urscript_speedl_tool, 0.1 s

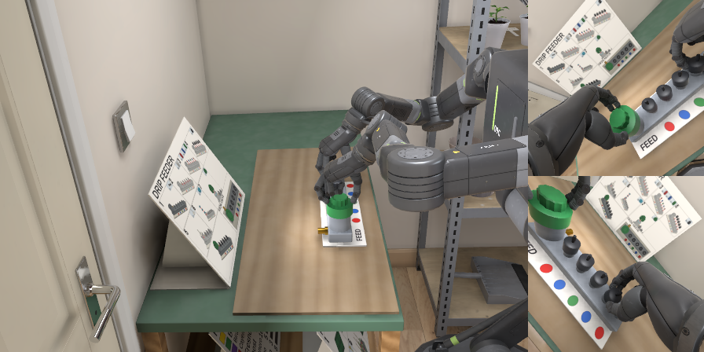R 153 761 1354, 0 100 0, -96 0 -28, 23, tips 15 27 124, 24 63 126, 6 65 125, -10 43 56, -22 42 51. L 143 714 1149, 0 100 1, 97 0 -23, 50, tips 15 -14 124, 24 -80 125, 6 -79 125, -10 -41 66, -21 -39 59. Base. Camera 843, -3 49 87, 100 7 0

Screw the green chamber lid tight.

speedl(in_tool([-0.003, -0.001, 0.001, 0.00, 0.00, 0.00]), a=5) # right
rq_move(235) # right
set_thumb([0.000, 0.000, 0.000]) # right
set_index([0.000, 0.000, 0.000]) # right
set_middle([0.000, 0.000, 0.000]) # right
set_ring([0.000, 0.000, 0.000]) # right
set_little([0.000, 0.000, 0.000]) # right
speedl(in_tool([-0.002, 0.003, 0.000, 0.02, -0.02, -1.83]), a=5) # left
rq_move(121) # left
set_thumb([0.000, 0.000, 0.000]) # left
set_index([0.000, 0.000, 0.000]) # left
set_middle([0.000, 0.000, 0.000]) # left
set_ring([0.000, 0.000, 0.000]) # left
set_little([0.000, 0.000, 0.000]) # left
set_base([0.000, 0.000, 0.00])
